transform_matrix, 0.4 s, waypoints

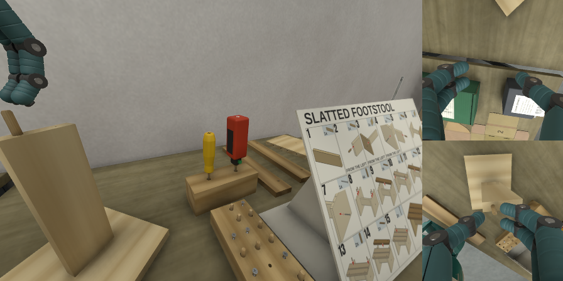R 353 219 1057, 12 -2 -99, 94 -32 12, 19, tips 0 -19 145, 12 18 146, -12 17 147. L 305 436 1021, 7 0 -100, -89 -46 -7, 61, tips 0 40 145, 12 -39 147, -12 -39 147. Base. Head 0 22. Camera 201 0 1069, 93 0 -38, 0 -100 0
right matrix: 0.322 0.939 0.117 0.353 0.946 -0.322 -0.016 0.219 0.022 0.116 -0.993 1.057; gripper: 0.019; thumb: 0.000 -0.019 0.145; index: 0.012 0.018 0.146; middle: -0.012 0.017 0.147
left matrix: 0.457 -0.886 0.074 0.305 -0.889 -0.459 0.000 0.436 0.034 -0.066 -0.997 1.021; gripper: 0.061; thumb: 0.000 0.040 0.145; index: 0.012 -0.039 0.147; middle: -0.012 -0.039 0.147
base: 0.000 0.000 0.000
head: 0.002 0.385

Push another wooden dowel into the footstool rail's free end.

right matrix: 0.331 0.943 -0.024 0.375 0.943 -0.331 0.008 0.213 -0.001 -0.025 -1.000 1.057; gripper: 0.020; middle: -0.012 0.018 0.146
left matrix: 0.457 -0.886 0.074 0.305 -0.889 -0.458 0.000 0.436 0.034 -0.065 -0.997 1.021; gripper: 0.062; thumb: 0.000 0.039 0.145
